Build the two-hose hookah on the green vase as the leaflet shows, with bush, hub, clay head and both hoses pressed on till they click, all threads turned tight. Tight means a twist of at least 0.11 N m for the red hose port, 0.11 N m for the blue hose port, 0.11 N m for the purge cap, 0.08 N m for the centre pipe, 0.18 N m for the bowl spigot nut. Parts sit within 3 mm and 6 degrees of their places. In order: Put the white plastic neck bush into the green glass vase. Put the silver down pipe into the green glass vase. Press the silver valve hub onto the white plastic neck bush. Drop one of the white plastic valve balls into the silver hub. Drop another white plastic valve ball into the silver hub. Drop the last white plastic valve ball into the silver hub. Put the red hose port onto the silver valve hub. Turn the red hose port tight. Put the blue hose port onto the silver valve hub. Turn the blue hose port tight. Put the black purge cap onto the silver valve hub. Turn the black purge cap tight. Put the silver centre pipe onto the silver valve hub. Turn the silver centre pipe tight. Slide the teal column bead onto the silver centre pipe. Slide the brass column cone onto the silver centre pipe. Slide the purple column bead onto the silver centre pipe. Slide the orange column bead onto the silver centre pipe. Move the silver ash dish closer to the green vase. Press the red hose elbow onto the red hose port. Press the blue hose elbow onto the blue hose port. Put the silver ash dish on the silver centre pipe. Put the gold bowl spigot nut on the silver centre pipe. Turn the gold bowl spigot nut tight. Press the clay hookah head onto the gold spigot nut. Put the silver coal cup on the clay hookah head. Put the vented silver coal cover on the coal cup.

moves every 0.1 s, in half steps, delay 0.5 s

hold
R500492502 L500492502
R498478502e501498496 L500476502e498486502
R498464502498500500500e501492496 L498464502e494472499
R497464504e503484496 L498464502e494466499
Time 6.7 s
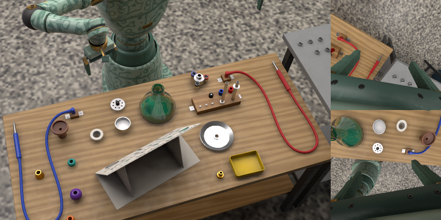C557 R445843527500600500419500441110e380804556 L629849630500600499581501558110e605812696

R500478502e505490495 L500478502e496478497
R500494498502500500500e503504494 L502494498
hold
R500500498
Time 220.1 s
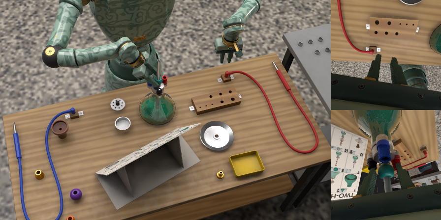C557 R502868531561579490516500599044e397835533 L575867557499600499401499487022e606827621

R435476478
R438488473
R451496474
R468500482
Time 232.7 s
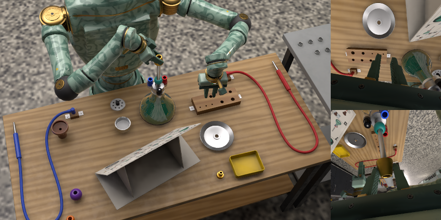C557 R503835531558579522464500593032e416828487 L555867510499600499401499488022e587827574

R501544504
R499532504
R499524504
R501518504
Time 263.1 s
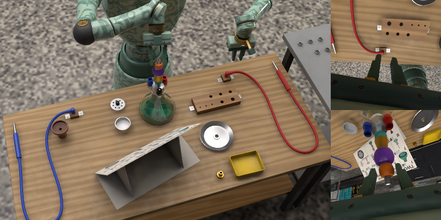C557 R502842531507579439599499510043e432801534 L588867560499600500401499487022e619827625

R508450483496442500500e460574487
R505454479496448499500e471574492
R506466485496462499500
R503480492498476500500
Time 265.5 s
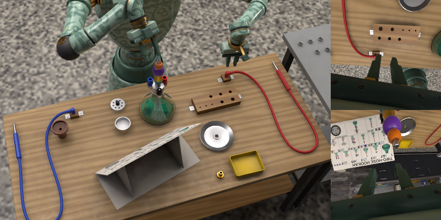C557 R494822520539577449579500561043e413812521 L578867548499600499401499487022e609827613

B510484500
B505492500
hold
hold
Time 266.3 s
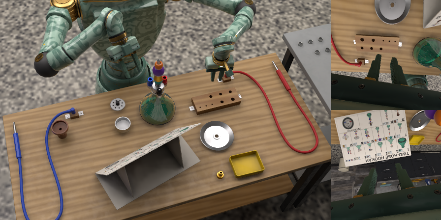C557 R480822503539577449579500561043e399812504 L563867532499600500401499487022e595827596

L504540467494496499500
L506558453492492497500
L508576438488490498500
L509588430485488496500
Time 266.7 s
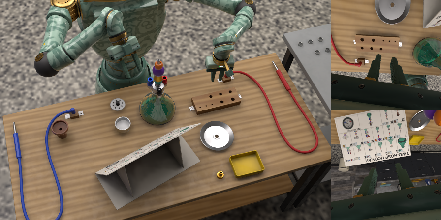C557 R480822503539577449579500561043e399812504 L563868531499600499401499486034e594827596

L511592428485488496500
L511592428485488496500
L511594430483488494500
L510594432483488494500
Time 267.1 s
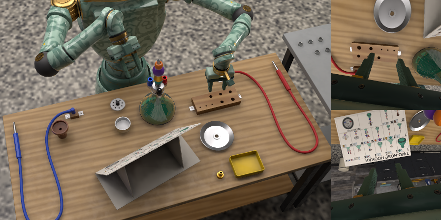C557 R480822503539577449579500561043e399812505 L565880521500600494402499481050e591836591

L509584442485488496500
L506570455487492496500
L505552473489494495500
L502532488
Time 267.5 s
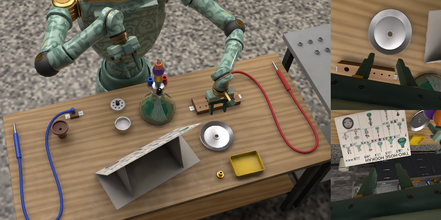C557 R480822503539577449579500561043e399812505 L568901505504599484404500472050e582848584

L501514496
L500502498498500498500
hold
hold
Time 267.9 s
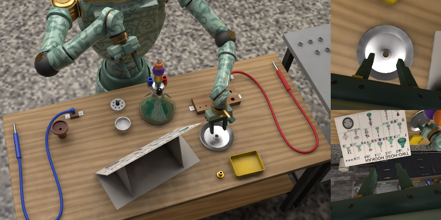C557 R480822503539577449579500561043e399812505 L569918495508597477406500465050e574856579

L500508500
L500520500
L500524500498498500500
L500524500
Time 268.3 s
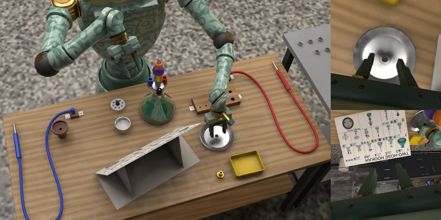C557 R480822503539577449579500561043e399812505 L569920494509597476406500465050e574857579

L500518500
L500510500
hold
hold
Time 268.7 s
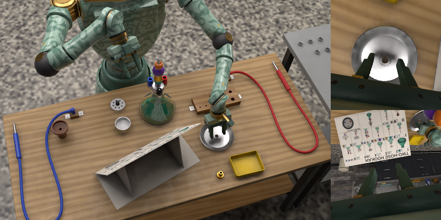C557 R480822503539577449579500561043e399812505 L569923494509597476407500464050e573857578

hold
L498502502500500500460
L498502502500500500460
L500502502502500500460
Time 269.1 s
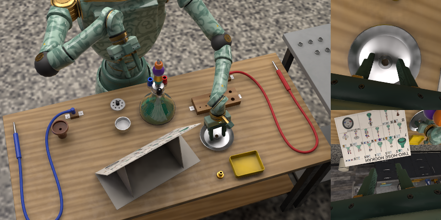C557 R480822503539577449579500561043e399812505 L570926494509596475407500464050e572859578

L500502502502500500490
L500502502500500498490
L500502502500500498490
hold
hold
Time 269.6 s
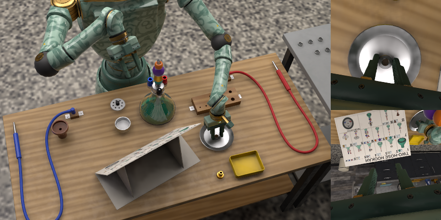C557 R480822503539577449579500561043e399812505 L569926494509596475407499464031e572859578

hold
hold
L500490502
L500474504502496500500
L496454517502482502500
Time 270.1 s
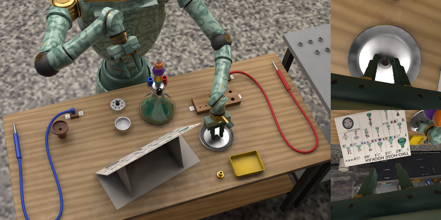C557 R480822503539577449579500561043e399812505 L569926494509596475407499464031e572859578

L489442540502468504500
L479446573502458504500
L470456600504450503500
L466468613506448503500
L462480618506452503500
L462488620504454501500
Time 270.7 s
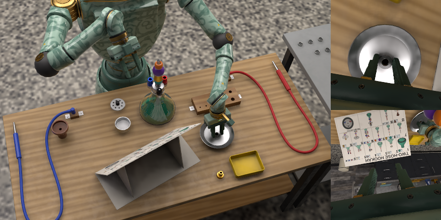C557 R480822503539577449579500561043e399812505 L569919497511597477411499455031e576857581

L463492622504454500500
L463494622504454500500
L463496622502454500500
L462504620502452498500
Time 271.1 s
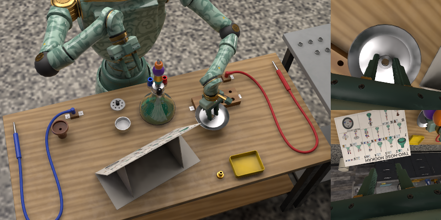C557 R480822503539577449579500561043e399812505 L562910518516597484433499426031e584854595

L464516615501450496500
L472534596501452496500
L480548569500456496500
L487544542500468496500
